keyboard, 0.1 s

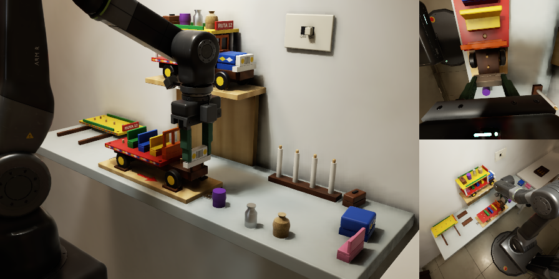R -26 325 890, 0 100 0, 66 0 75, 53. Base. Camera 1222, 0 32 95, 100 -1 0

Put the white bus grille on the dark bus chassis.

> f2 x10
